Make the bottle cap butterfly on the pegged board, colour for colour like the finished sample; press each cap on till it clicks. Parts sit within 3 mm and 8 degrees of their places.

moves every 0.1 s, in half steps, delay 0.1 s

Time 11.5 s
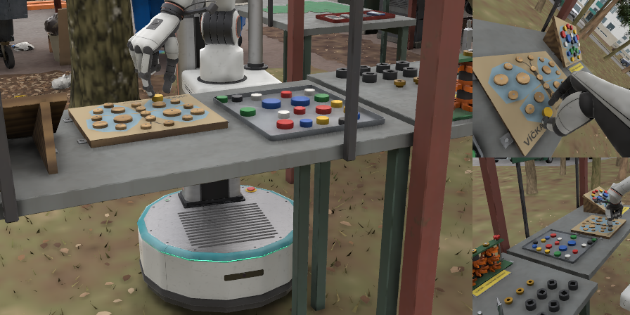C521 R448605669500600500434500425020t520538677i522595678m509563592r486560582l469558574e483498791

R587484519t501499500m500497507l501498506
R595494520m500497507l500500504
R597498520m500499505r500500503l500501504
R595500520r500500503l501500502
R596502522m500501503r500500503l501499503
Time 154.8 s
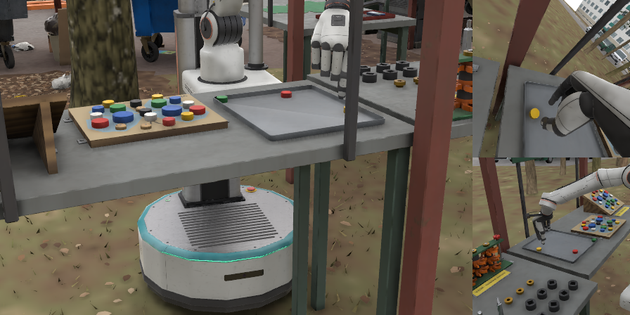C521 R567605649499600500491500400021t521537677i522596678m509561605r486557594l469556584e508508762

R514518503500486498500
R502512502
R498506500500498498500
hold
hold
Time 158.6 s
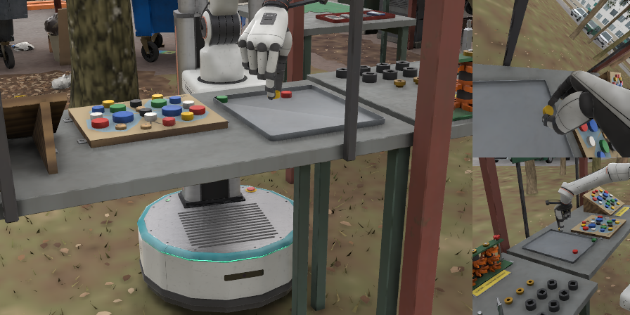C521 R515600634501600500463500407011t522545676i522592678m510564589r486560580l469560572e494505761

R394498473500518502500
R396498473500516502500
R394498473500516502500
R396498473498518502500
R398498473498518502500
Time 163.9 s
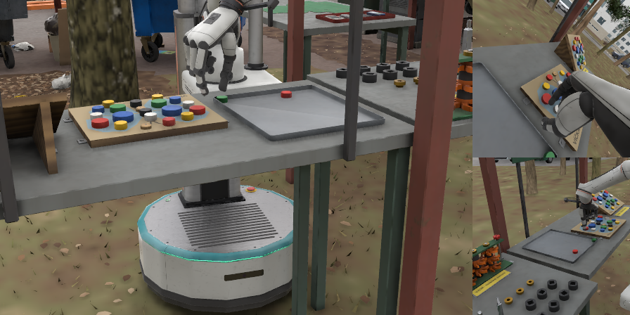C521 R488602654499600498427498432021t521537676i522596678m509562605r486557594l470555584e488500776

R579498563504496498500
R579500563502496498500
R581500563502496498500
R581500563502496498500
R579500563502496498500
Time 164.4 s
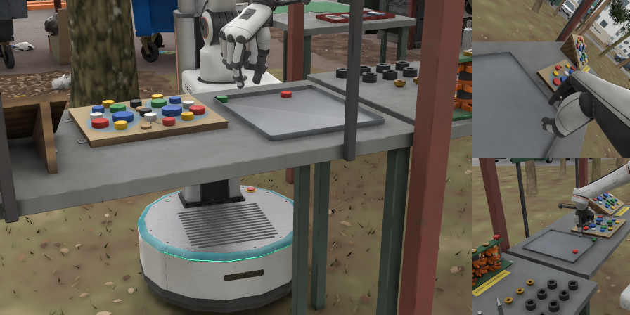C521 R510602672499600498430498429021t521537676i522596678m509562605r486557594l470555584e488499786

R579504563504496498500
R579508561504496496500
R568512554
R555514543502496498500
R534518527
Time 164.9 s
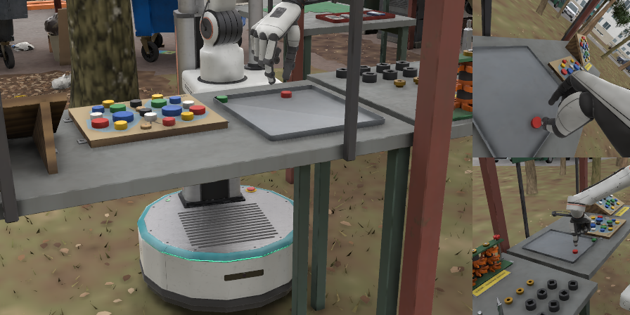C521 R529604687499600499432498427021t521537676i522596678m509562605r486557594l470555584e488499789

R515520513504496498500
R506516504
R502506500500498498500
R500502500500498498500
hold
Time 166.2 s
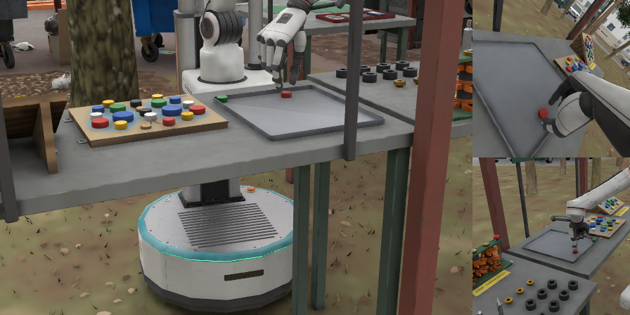C521 R531608688500600500434500425021t521537676i522596678m509562605r486557594l470555584e489499788

R502510500
R504522500
R504526502
R500520502t500501501i499497500
R498514502t500504501i499495500
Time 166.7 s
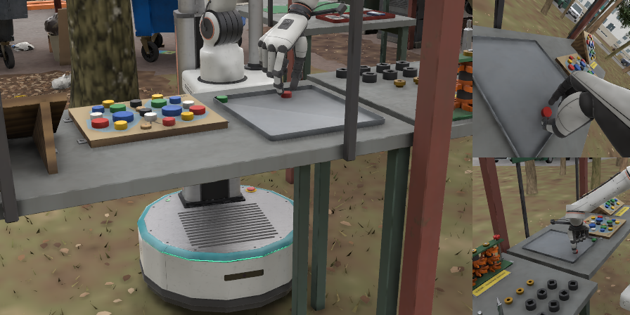C521 R532613689500600500434500425021t521537676i522596678m509562605r486557594l470555584e491499786

R498508500i500495500
Rt500506500i500494500
R498500500t500506500i500494500
Rt500506500i500494500
Rt501504499i501496499
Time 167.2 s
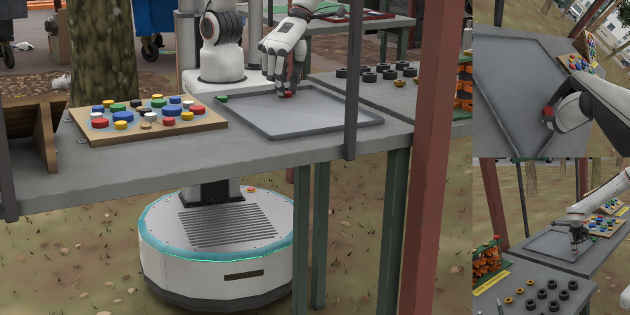C521 R532614688500600500434500425012t521543678i521590679m509562605r486557594l470555584e492499785

Rt501508497i501492497m500500496r500501496l500501497
R498498502r500500496l501500496
R498484502m500500495r500500496l501501496
R496468498m500500495r500500496l501501496
R485452487r500500496
R468444473m500500496r500501496l500501497
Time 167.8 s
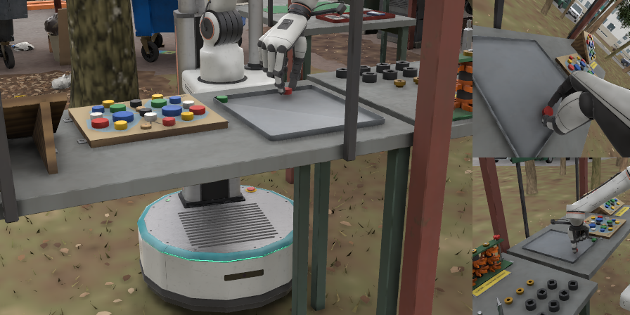C521 R531610688500600500434500425012t521543677i522589678m509562598r486557587l470557579e489499788

R448452455m500500496r500501496l500501497
R431468440
R423482433m500500496r500501496l500501497
R421492433
R422496431m500501496r499502498l500501498
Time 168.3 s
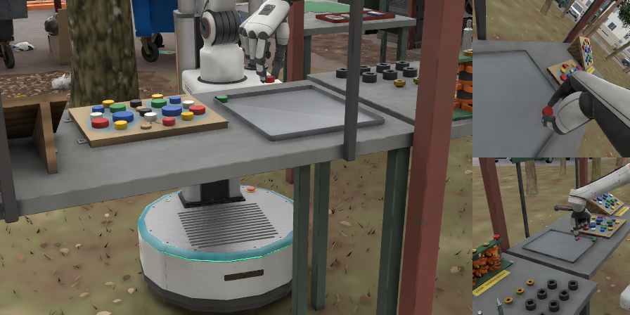C521 R515600673501600501434501425012t521543677i522589678m509563593r486558582l469559574e488499786

R422498431
R421500433m500501498r499502499
R421500433
R422500431
R422500431
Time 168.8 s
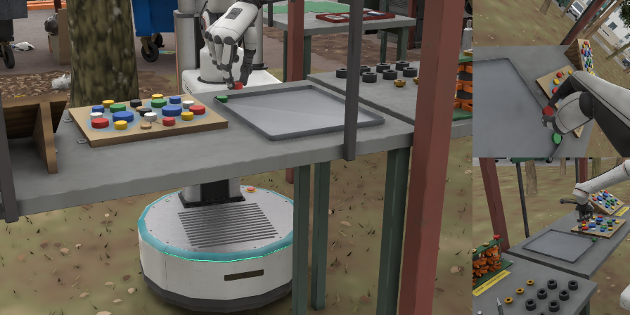C521 R493600654501600501434502425012t521543677i522589678m509564589r485560580l469559573e488501775

R423500433
R422498431
R422500431
R424500431
R423500433
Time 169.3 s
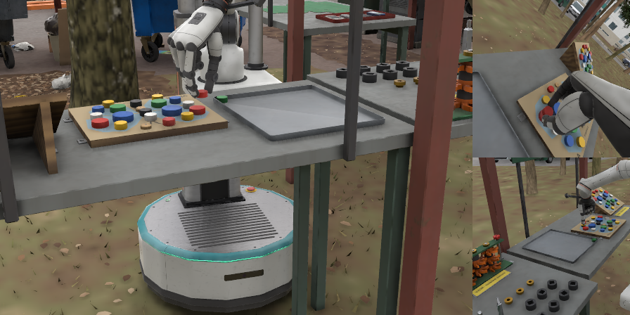C521 R472600635501600501434502425012t521543677i522589678m509564589r485560580l469559573e485506759

R422500431
R420504431
R425508433
R437512442
R450518456
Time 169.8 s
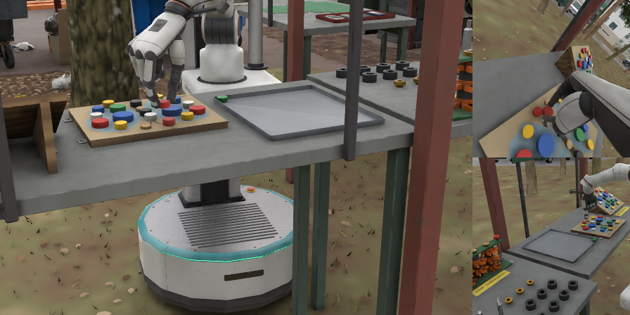C521 R451601616501600501434502425012t521543677i522589678m509564589r485560580l469559573e478515743

R470522473
R487522489
R498514498
R502506500
R502502500
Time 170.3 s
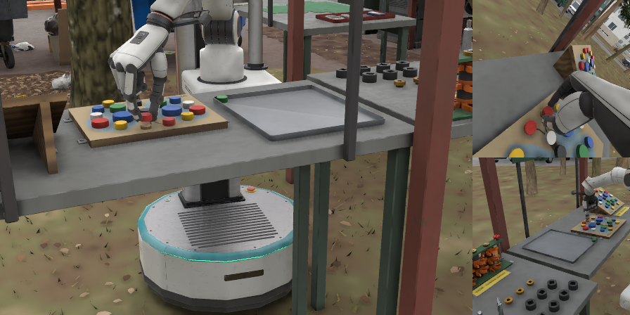C521 R445606611500600500434501425012t521543677i522589678m509564589r485560580l469559573e477518739

hold
hold
hold
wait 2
R502498504
hold
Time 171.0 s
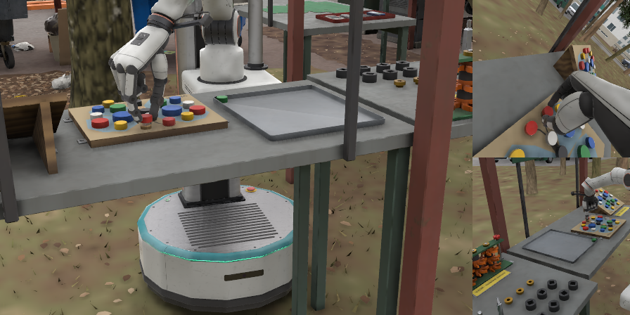C521 R445607610500600500434500425012t521543677i522589678m509564589r485560580l469559573e477518739

R502496502
hold
hold
hold
R498504502
R498510502
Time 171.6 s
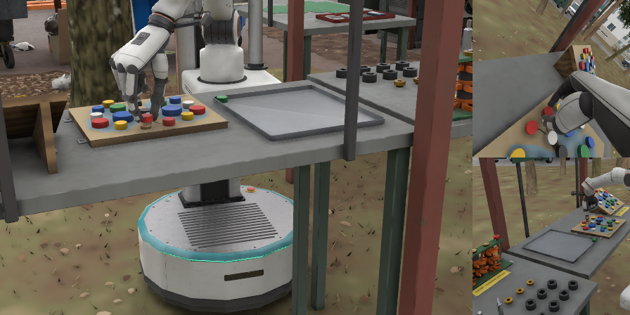C521 R445607610500600500434500425012t521543677i522589678m509564589r485560580l469559573e477518739

R498514502
R500512502t500506499i501494499r500501499
R500510502t500502500i500498500r500500499
R500506502t500499500i500501500r500499500
R500502502t500499500r500499500
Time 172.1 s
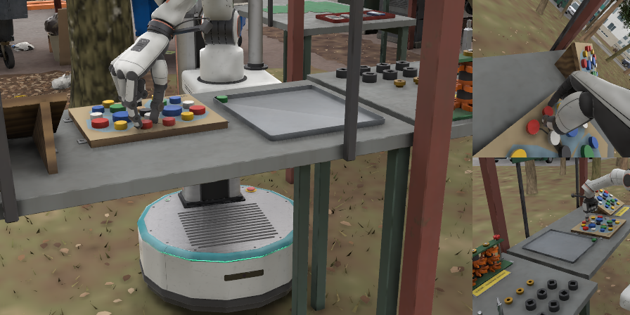C521 R445610610500600500434500425014t521542677i522590678m509564589r486560580l469559573e476519738

R502496502t500498500i500502500
R502488502500502500500t500498500i500502500r500501500
R503476506500506500500t500496500i499505500m500499502r500500502l500499502
R512466521500516500500i500504500m500500503r500497504
R525462540500524500500t501499500i500501500m500498510r500498508l501497507
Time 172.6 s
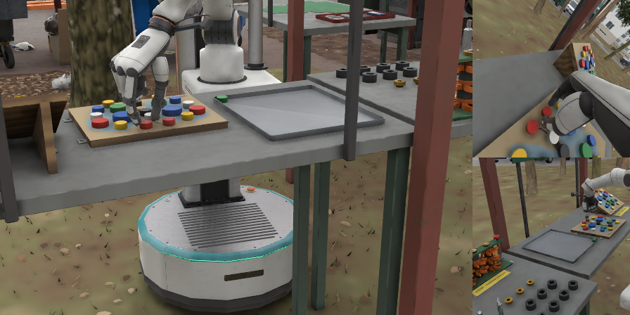C521 R446606612500600500429500429020t521538677i521595678m509563591r486559582l469558574e478518740

R539470562500530500500m500499506r500499506l501499504
R549482579500536500500t500501500i500499500m500497507r500500504l502497505
R553492585502538502500m500498505r500500503l501498504
R555496587504538500500m500499505r500500503
R555498585504538500500r500500503l500500502
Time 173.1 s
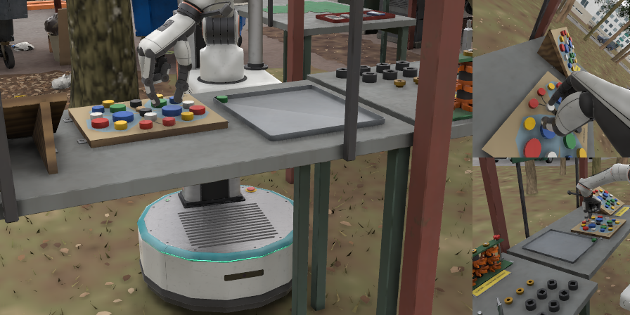C521 R459602632500600498410499456018t521538677i522595678m509560602r486557590l470555582e485509752

R555500587504538500500m499501502r500500503l500501502
R555500587504538500500m499501502
R553500587504536498500l500501502
R553500587504538498500m500501502
R555500589504538498500m500501502
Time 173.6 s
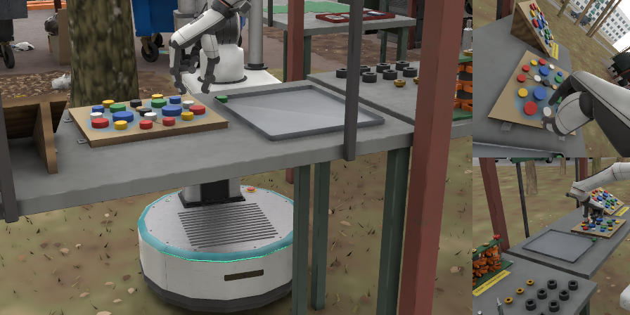C521 R473602655500600498400499490018t521538677i522595678m509561604r486557593l469556585e490505762

R555502587504538498500
R551506585504536498500
R544512574504534498500
R537518561504530498500
R523520536504520498500
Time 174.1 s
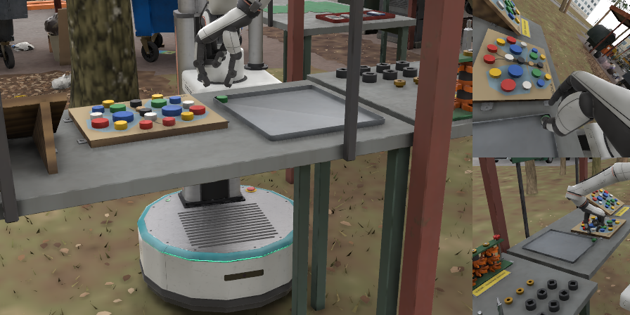C521 R486604676499600498403500523019t521538677i522595678m509561605r486557593l469556585e492503767

R511522517504514498500
R503516506504508498500
R500508502
hold
hold
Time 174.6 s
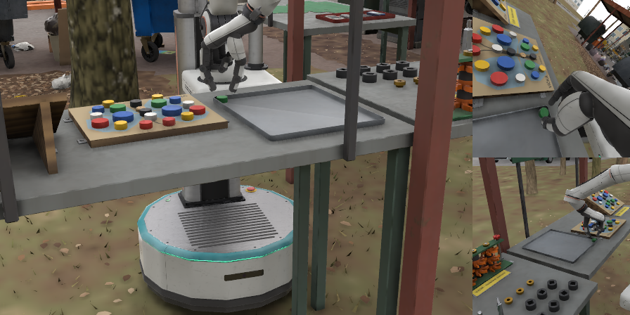C521 R488608678500600500404500529019t521538677i522595678m509561605r486557593l469556585e493504764

hold
R502508500
R506516497500502500500
R506516497
R502510500
R498506502
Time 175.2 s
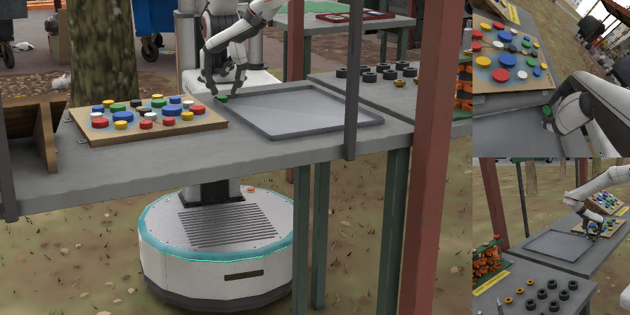C521 R489611677500600500405500530019t521538677i522595678m509561605r486557593l469556585e494505762

R500504502
R506502501
R512502497
R518502496
R523502494
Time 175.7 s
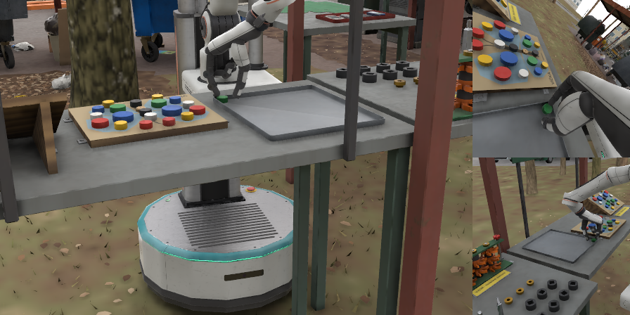C521 R491612676499600500405499530019t521538677i522596679m509561605r486557593l469556585e495506761

R523500494i500499499
R520500496
R512500499
R502496500
R498490500
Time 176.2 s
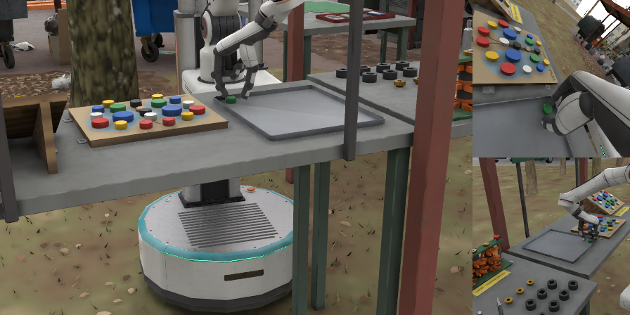C521 R496612675499600500405499530018t521538677i522595678m509561606r486557593l469556585e497507759

R496486502
R488482505
R477484506
R484488505m499500500
R494494503
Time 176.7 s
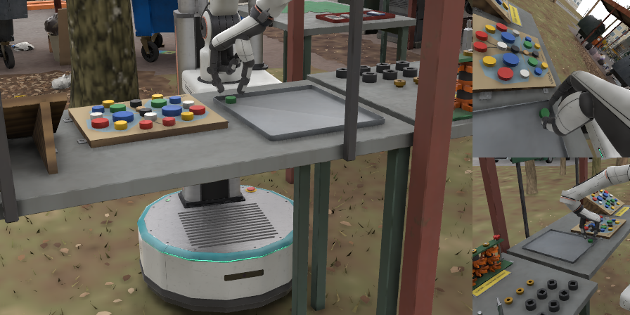C521 R493608676500600500405500530018t521538677i522595678m509561606r486557593l469556585e495506762

R500496502
hold
Ri500500501
hold
hold
Ri501500500
R498500502m499501500
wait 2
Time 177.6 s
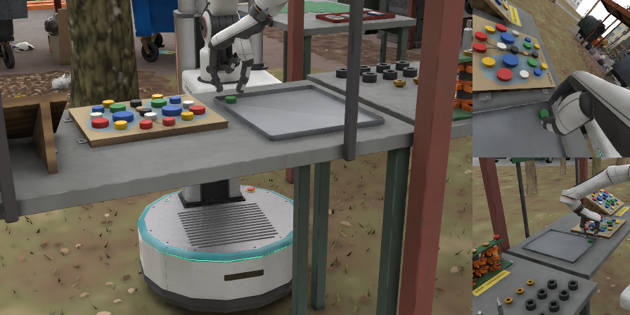C521 R493608676500600500405500530019t521538677i524595679m507562605r486557593l469556585e495505762

Rm499500500
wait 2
R502510500i500500499
R504522500i501500500
R502524500i501500500
R500520500t500504500i500499500m499500500
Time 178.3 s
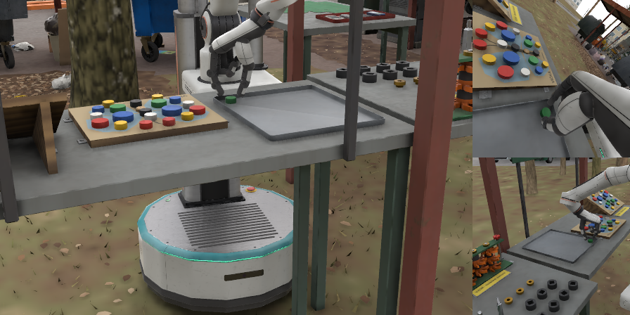C521 R493612675500600500405500530019t521538677i525595678m507562605r486557593l469556585e496506760

R498514502t500506500i499496500
R498508502t500506500
R500502502t500505500i500496500
R500500502t500505500i500495500
Rt500502499i499497499m501500500l501500499
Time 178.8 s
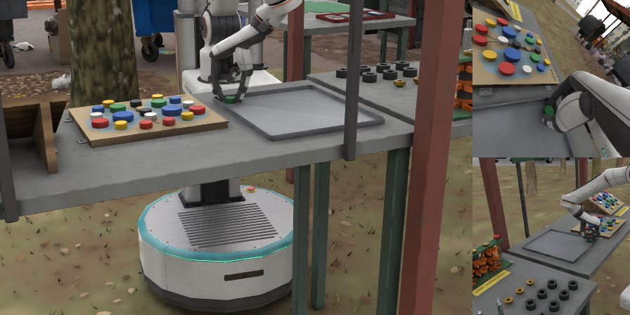C521 R493614675500600500405500530011t521545677i525592679m506562605r486557593l469556585e496507759

Rt501505498i499494498m501500497r500500497l501500497
Rt501507497i499492497m501500495r500500496l501500496
R498496502t501508498m501500495r500500496
R498484502m501500496r500500496l501501496
R496466500500502500500m501500496r500500496
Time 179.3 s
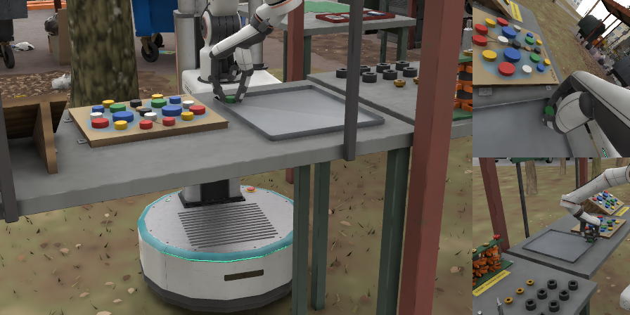C521 R493613676500600500405500530010t521545676i523591678m508562599r486557589l470556580e496506760

R486448495m501500496r500501496l501501497
R471438487500502500500i499493498m501500496r500501496l500501497
R446450475500504500500t500508498m501500496r499501496l500501497
R427470464m500500496r499501496l500501497
R417486459500502500500m500501496l500501497
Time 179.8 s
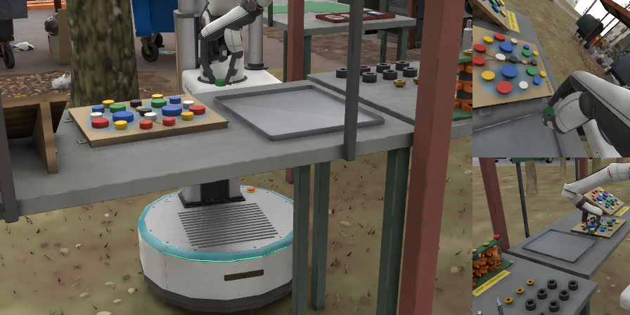C521 R482600670500600500405500532010t521545676i521591678m509562593r486558582l470558575e492506760

R415496459500502500500
R413500456498504502500m500502498r500502498l500501498
R411500456
R413498456498502502500
R415500457
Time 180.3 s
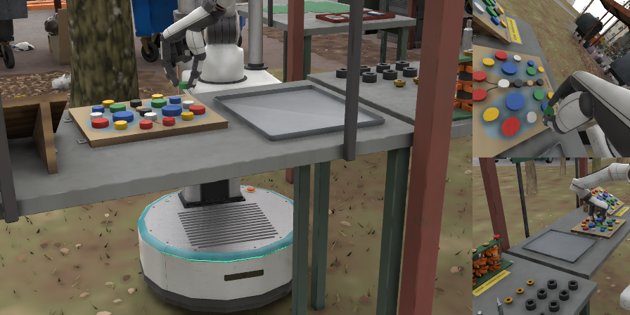C521 R459600658501600500406500535011t521545676i521591678m509564589r486560579l469560572e486510751

R413502456498502502500
R417504461498504502500
R429510466t499507498r499501500
R442520473498502502500
R467524485498502502500
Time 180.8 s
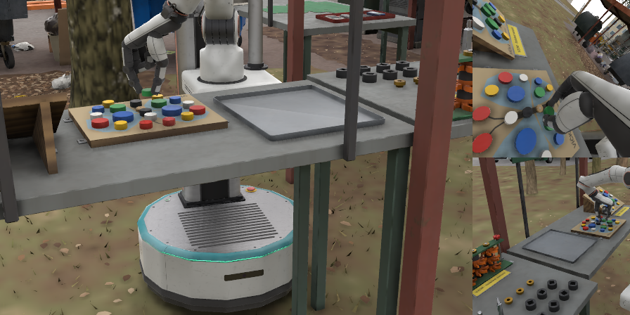C521 R438603647501600501407500537011t519545676i521591678m509564589r485561580l469560572e480517740

R488522495498502502500
R498514500498502502500
R500506500
R502502502500502500500
hold
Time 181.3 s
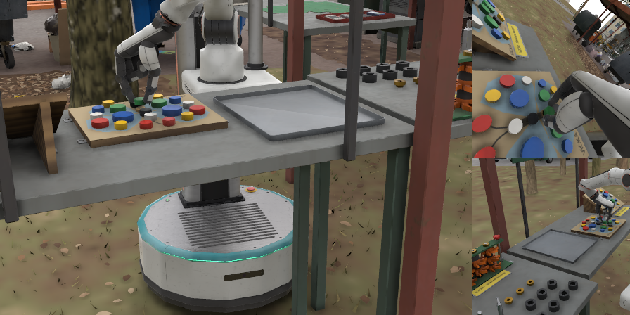C521 R437607646500600500408500539011t519545676i521591678m509564589r485561580l469560572e479519738

R500498502
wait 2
R500504498
R498510496
R498512496
R500512500t500506499i501495499
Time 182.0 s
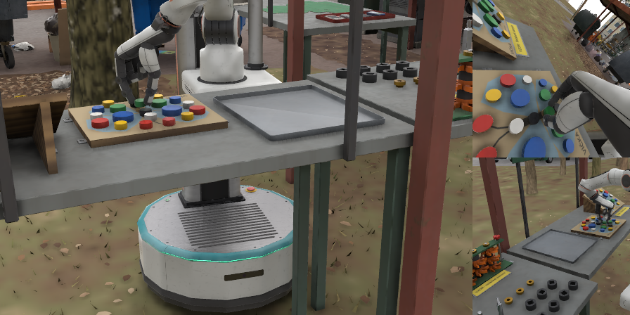C521 R436608645500600500408500539011t519545676i521591678m509564589r485561580l469560572e479520737

R502510502t500502500i500498500
R502508502t500499500i500501500
R500502502t500499500i500501500
R500498502t500498500i500502500
R500488502500498500500t500497500i500502500
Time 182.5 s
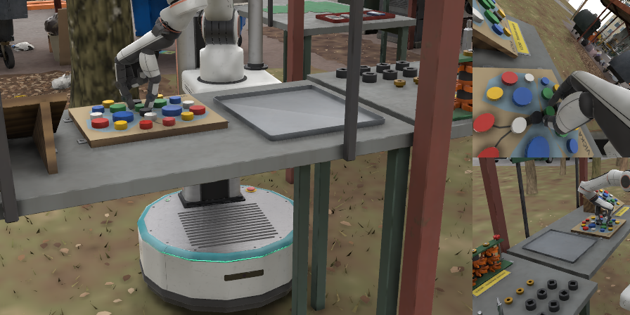C521 R436611645500600500408500539014t519544677i521593678m509564589r485561580l469560572e479520736

R500476500500494500500i500503500
R505460488498484500500t501496500i500501500m500497504r500500504l501498504
R509452471498476500500t502497500m500499508r500499506l500498504
R515466445500470500500m500499508r501495507l500497508
R520488425500466500500t502499500m500500505r501498507l500499505
